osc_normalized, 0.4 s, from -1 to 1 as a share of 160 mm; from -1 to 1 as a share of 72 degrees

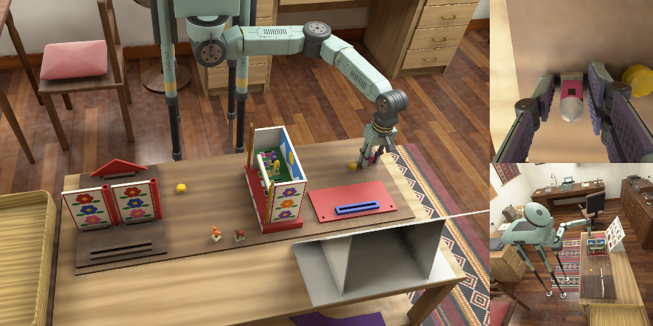R 558 509 771, 0 1 -100, 9 -100 -1, 32. Base. Camera 1439 -100 1782, -66 14 -74, 15 99 5

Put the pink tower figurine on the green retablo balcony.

[0.001, -0.001, 0.000, 0.000, 0.000, 0.000, 0.99, 0.000, 0.000, 0.000]
